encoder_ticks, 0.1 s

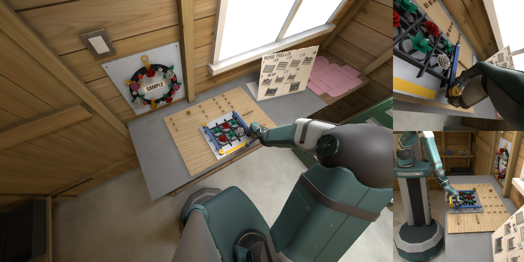R joints -45 37 119 -17 -28, 436 378 870, 28 -12 -95, 39 92 0, 25, tips 15 24 125, 24 64 126, 7 64 126. Torso joints 654. Base. Head 63 63. Camera -31 229 1585, 21 41 -89, 89 -45 0
1532,2473,3407,1852,1735,25,15,24,125,24,64,126,7,64,126,654,0,0,2048,2764,2764

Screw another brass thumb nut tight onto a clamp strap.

1532,2474,3407,1852,1740,7,19,63,109,21,47,119,6,48,118,654,0,0,2048,2764,2764
